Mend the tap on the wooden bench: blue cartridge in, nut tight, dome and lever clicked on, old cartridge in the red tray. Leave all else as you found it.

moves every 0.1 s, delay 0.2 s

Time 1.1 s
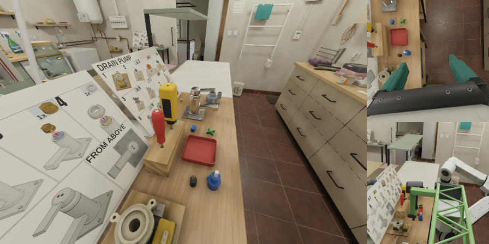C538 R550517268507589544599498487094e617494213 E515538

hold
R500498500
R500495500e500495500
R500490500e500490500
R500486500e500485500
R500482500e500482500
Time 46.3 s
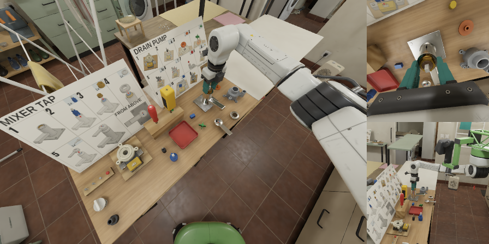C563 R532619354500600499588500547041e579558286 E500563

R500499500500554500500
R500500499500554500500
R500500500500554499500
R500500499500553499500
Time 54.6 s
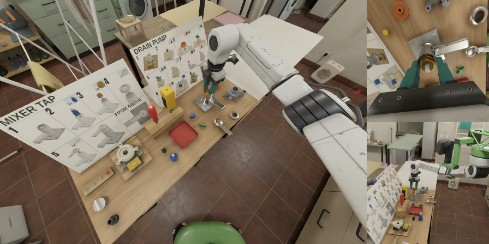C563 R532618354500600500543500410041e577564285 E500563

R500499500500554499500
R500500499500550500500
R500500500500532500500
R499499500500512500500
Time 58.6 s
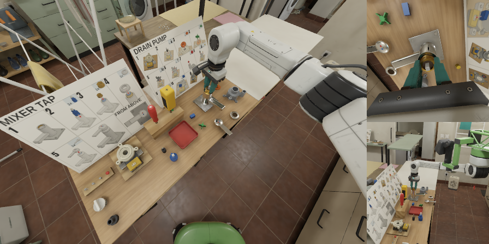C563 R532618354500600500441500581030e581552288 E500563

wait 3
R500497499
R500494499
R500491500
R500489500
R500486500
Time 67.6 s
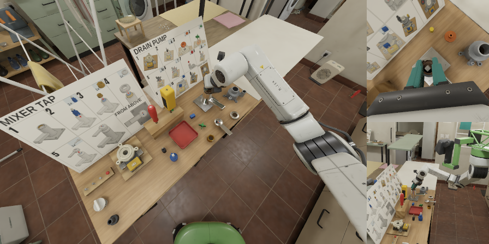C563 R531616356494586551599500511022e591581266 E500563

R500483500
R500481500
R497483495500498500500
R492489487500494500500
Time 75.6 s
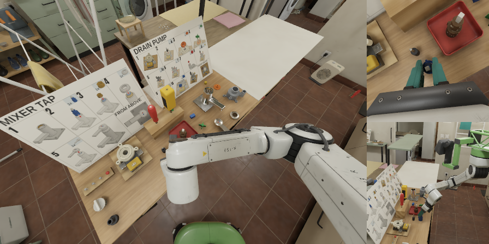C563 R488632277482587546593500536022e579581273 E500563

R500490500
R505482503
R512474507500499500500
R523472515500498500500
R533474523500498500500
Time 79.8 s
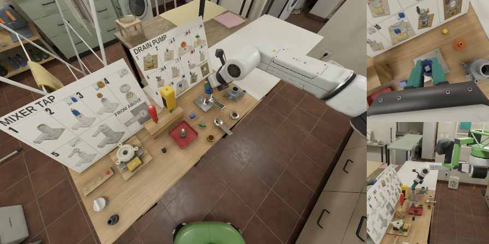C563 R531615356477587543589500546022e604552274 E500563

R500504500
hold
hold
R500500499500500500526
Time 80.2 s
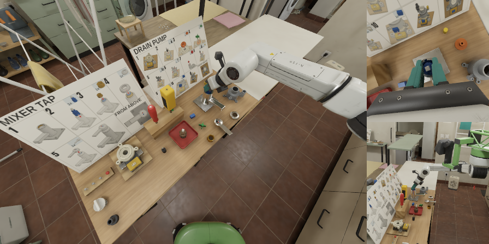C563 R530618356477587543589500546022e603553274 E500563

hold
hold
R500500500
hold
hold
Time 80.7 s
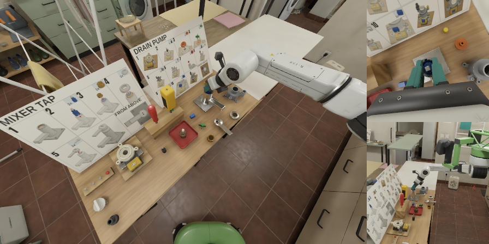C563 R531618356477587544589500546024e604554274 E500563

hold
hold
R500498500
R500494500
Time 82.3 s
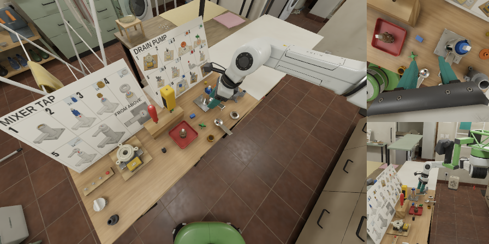C563 R531612327476597506519499598048e608545273 E500563

R503526455501469490500
R503530459502468490500e496505502
R503532465502468491500e494506504
R502531474503473493500
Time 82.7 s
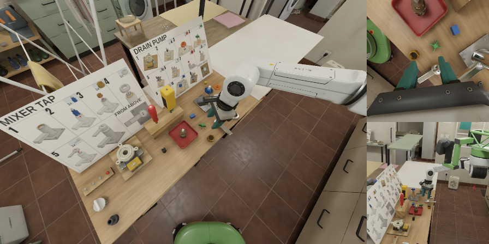C563 R532623308490599498472499596048e609544272 E500563

R501525484503479495500
R501514492502489497500
hold
hold
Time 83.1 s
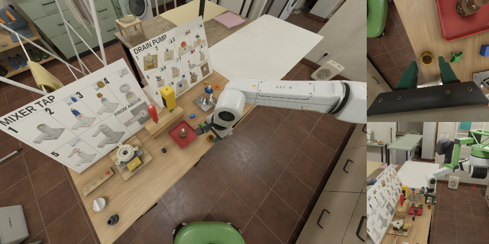C563 R533635298500600500439500579048e607546274 E500563

R500499500499500500500
hold
R500500500500500500500
R500501500
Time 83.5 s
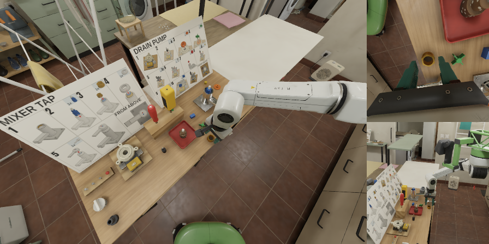C563 R533635298500600500438500579048e606546275 E500563

R500506500
R500512501
R499514500
R500511500
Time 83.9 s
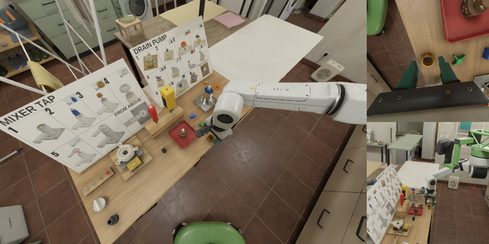C563 R533637298500600500438500579048e606547275 E500563

R501506500
hold
hold
hold
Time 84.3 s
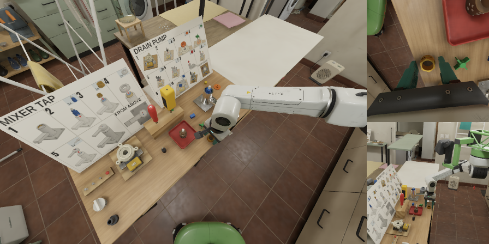C563 R533641298500600500438500579048e605549275 E500563

R500500500500500500460
R500500500500500500460
R499500499500500500460
hold
R500499500
R500499500500500500460
hold
R500500500
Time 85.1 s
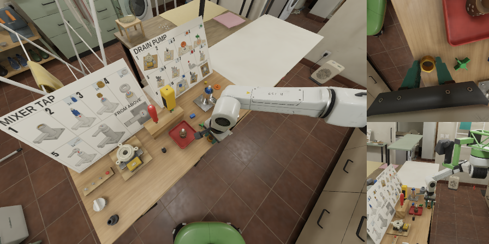C563 R532641298500600500438500579032e605550275 E500563

R500496500
R500490500
R500480502500498500500
R500469505500496500500
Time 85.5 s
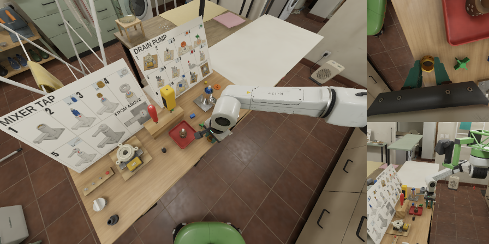C563 R532640298500600500438500579030e605549275 E500563

R500462513500494500500e503478503
R500460523500492500500
R500463533500492500500
R499468539500492500500
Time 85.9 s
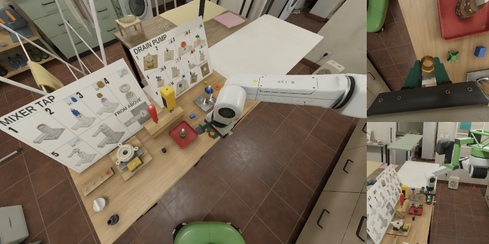C563 R532628301500600500434500575030e606542276 E500563

R499473543500492500500
R499477546500492500500
R498481547501492500500
R499484549501492500500
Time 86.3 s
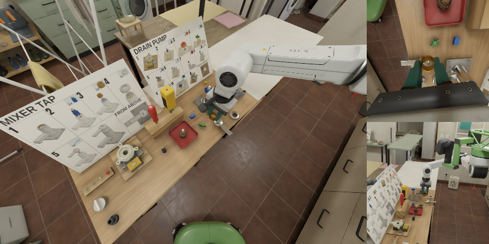C563 R532615317500600500426500567030e603533280 E500563

R499488550501492500500
R499492550500491500500
R499497545500490500500
R499503536501489500500
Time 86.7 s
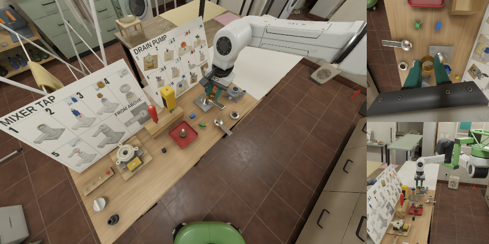C563 R532608338500600500418500557030e593531286 E500563

R500508522501491499500
R500512509
R500512502501499500500
R500510500
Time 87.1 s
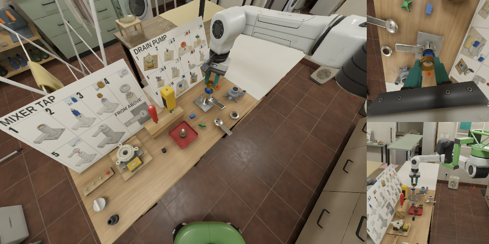C563 R531608353500600499410500545030e583533291 E500563

R501506500
hold
R500500499
hold
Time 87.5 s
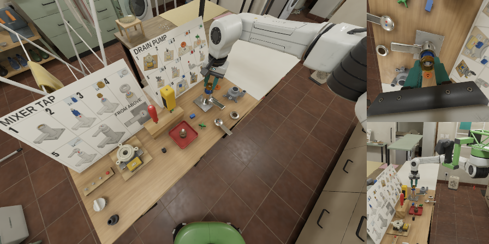C563 R532613354500600500410500544030e582536291 E500563

hold
R500501500
R499503499
R499504499
R500505499
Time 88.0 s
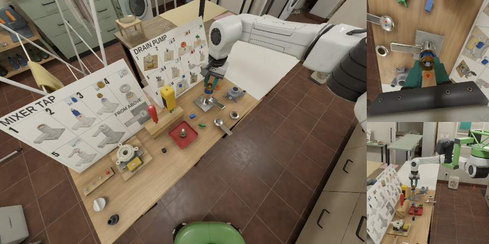C563 R532613354500600500410500544030e582536291 E500563

R500505500
R500505500
R500505500
R500505499
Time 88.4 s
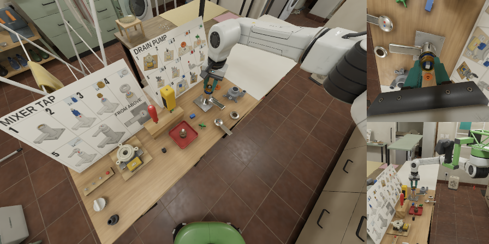C563 R531615354500600500410500544030e582537291 E500563

R500505499
R500505500
R501504500
hold
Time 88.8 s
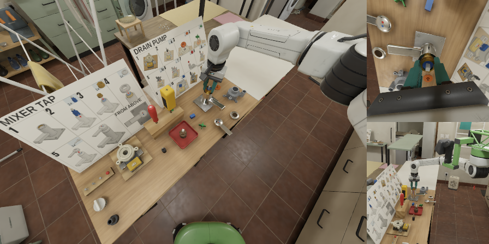C563 R531618353500600500410500544030e581538291 E500563

hold
R501503500500511499500
R501503501500522499500
R500502501501527500500
R499499500501527500500
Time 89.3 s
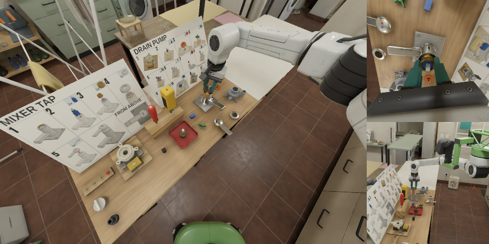C563 R531618354500600500413500549030e581539291 E500563

R499499499500527500500
R499499498500527500500
R500499498500527500500
R501499498500527500500
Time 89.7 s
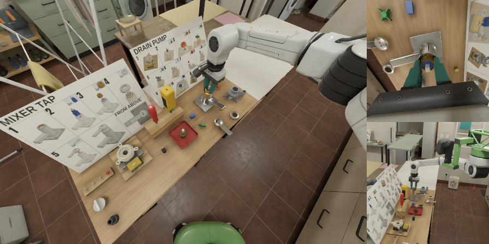C563 R531619354500600500439500579030e581539291 E500563

R501499499500526500500
R500499500500526500500
R500499499501527500500
R500499499501529500500
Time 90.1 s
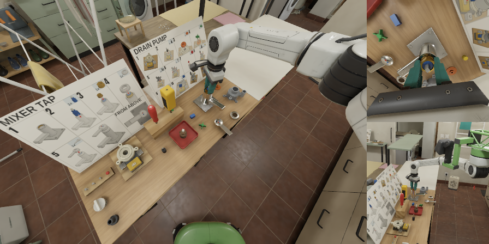C563 R531619354500600500474500597030e581539291 E500563

R500499499500537500500
R500499499500546500500e501504499
R500499499500551500500
R500499499501552500500
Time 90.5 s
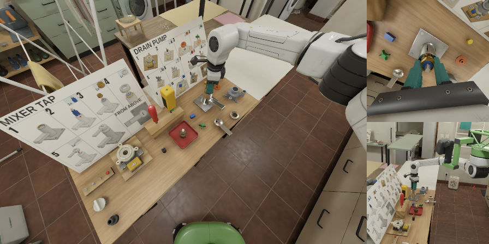C563 R531619354500600500521500598030e581539291 E500563

R500499499501553500500
R500499499500553500500
R500499499500552500500
R500499499500552500500
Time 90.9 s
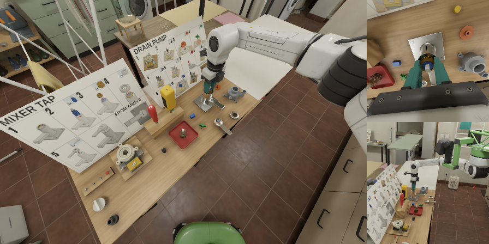C563 R531618354500600500583500556030e581539291 E500563

R500499499500552500500
R499499499501552500500
R499499499501552500500
R499499499500552500500
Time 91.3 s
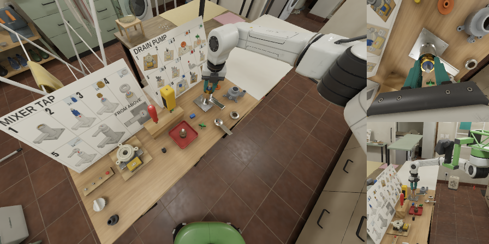C563 R532619354500600500598500482030e581539291 E500563

R499499499500552501500
R499499499501553501500
R499499499500553500500
R499499499500552501500
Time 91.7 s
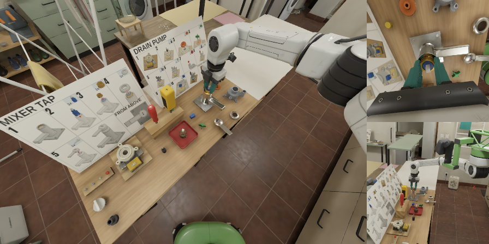C563 R532619354500600500558500418030e581539291 E500563

R499499499501552501500
R499499500500549500500
R499499500500531501500
hold
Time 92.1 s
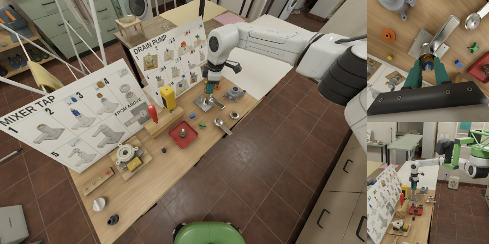C563 R532619354501600500483500401030e581539291 E500563

hold
R499499500501500500500
hold
hold
R499499500500500500511
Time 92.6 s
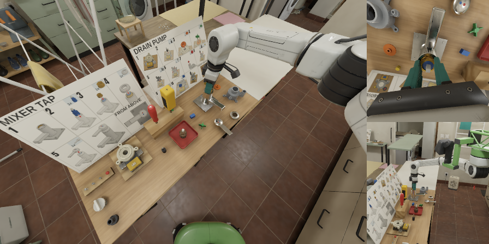C563 R532619354501600500457500410030e581539291 E500563

hold
hold
hold
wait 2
R501500500500496500500
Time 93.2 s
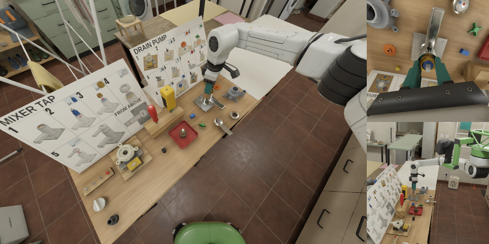C563 R531619354500600500457500410038e580539291 E500563

R501500500500477500500
R500500499500458500500
R500500499500448500500
R500499500500446500500
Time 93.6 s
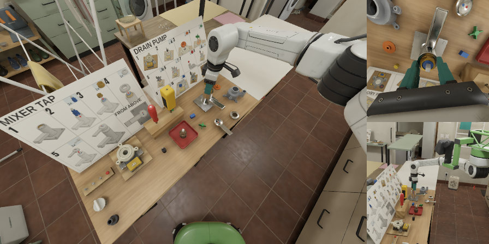C563 R531619354500600500470500405041e580539291 E500563

R500499500500446500500
R500500500500446500500
R500500500500446500500
R500500500500446500500
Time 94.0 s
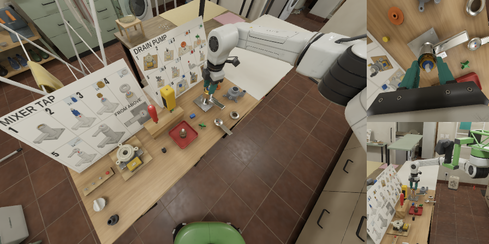C563 R531618354500600500546500411041e581539291 E500563

R500499500500446500500
R500499499500446500500
R500500499500446500500
R501500500500446500500
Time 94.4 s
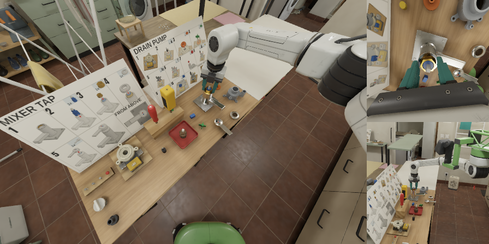C563 R531619354500600500596500472041e581539291 E500563

R501500500500446500500
R500499500500446500500
R500499500500446500500
R500499500500446500500
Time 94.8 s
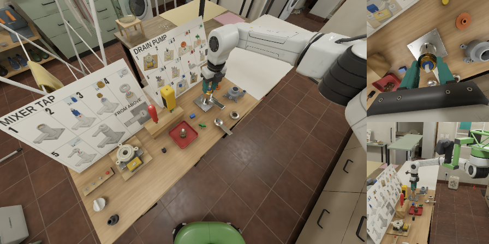C563 R532619354500600500587500550041e581539291 E500563

R500500500500446500500
R500500500500446500500
R500500499500446500500
R500499499500446500500
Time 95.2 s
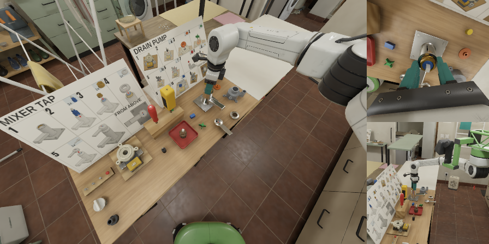C563 R531619354500600500524500597041e581539291 E500563

R500499500500446500500
R500500500500446500500
R500500500500446500500
R500500500500446500500
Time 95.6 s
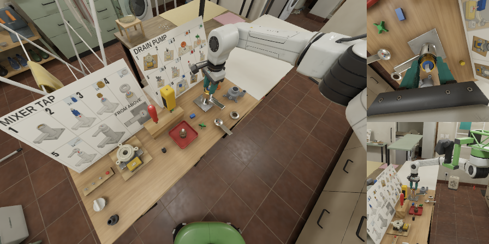C563 R531619354500600500446500584041e581539291 E500563

R500499500500446500500
R500499500500450500500
R500499500500469500500
R500500500500489499500
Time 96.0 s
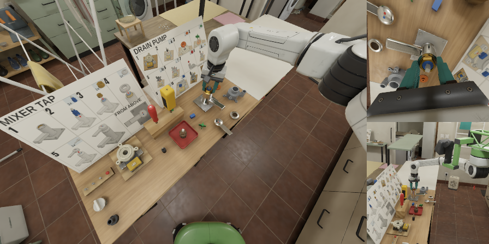C563 R531619354500600500402500520041e581539291 E500563

hold
R500500499500500500500
hold
R500499500500500500460
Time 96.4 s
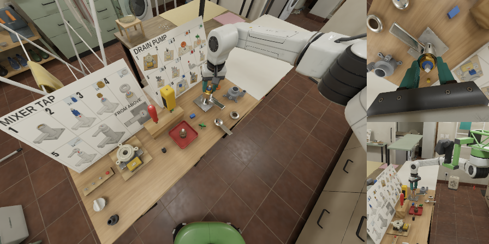C563 R531619354501600500400501492041e580539291 E500563

hold
hold
hold
hold
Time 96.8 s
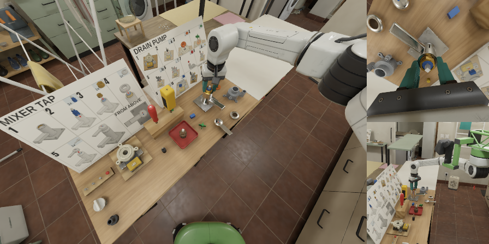C563 R531619354500600500400500492041e580539291 E500563

hold
R500500499500504500500
R500500499500522500500
R500500499500542500500
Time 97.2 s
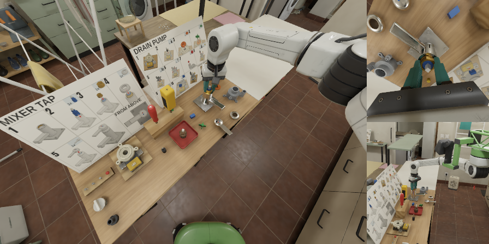C563 R532619354500600500400500492030e580539291 E500563

R500500499500552501500
R500500499500555501500
R499500499500555500500
R499500499500554500500
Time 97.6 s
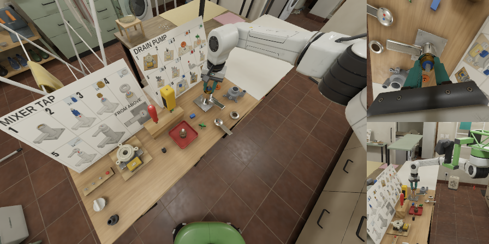C563 R532619354500600500409500542030e581539291 E500563

R499500499500554501500e501505499
R500500500500555500500
R500500500500555500500
R499500500501554500500
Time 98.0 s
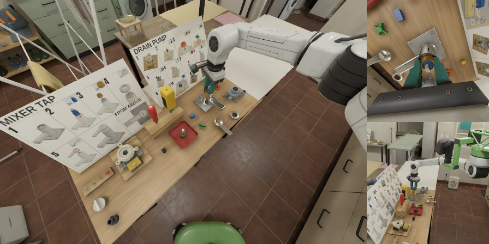C563 R532619354500600500468500595030e580539291 E500563

R499500499501554500500
R499500500501554500500
R500500500500554500500
R500500500501554500500
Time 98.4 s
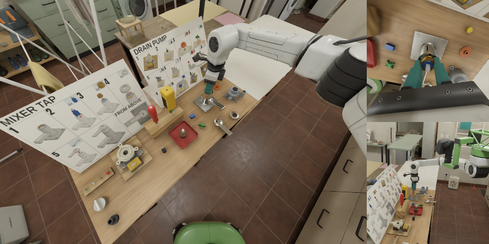C563 R532619354500600500547500588030e581540291 E500563

R500500500501554500500
R499500500500554500500
R499500500500555500500
R499500500500555500500
